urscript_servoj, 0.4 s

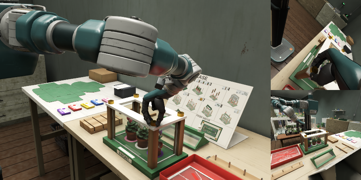R joints 83 82 -101 102 -57 68 90, 390 -312 214, 0 -1 -100, -14 99 -1, 18, tips 15 28 124, 24 59 125, 6 62 125, -10 43 56, -22 42 51. Torso joints 860. Base. Camera -139 -849 565, 61 73 -30, 77 -64 1
servoj([1.4506, 1.4238, -1.7659, 1.7820, -0.9880, 1.1915, 1.5737])
rq_move(208)
set_thumb([0.015, 0.028, 0.124])
set_index([0.024, 0.059, 0.125])
set_middle([0.006, 0.062, 0.125])
set_ring([-0.010, 0.043, 0.056])
set_little([-0.022, 0.042, 0.051])
set_torso([0.860])
set_base([0.000, 0.000, 0.0000])

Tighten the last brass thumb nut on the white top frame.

servoj([1.4679, 1.2509, -1.7686, 1.6700, -1.0333, 1.5172, 1.1501])
rq_move(192)
set_thumb([0.016, 0.024, 0.124])
set_index([0.024, 0.063, 0.125])
set_middle([0.006, 0.065, 0.125])
set_torso([0.862])
set_base([0.000, 0.000, 0.0002])
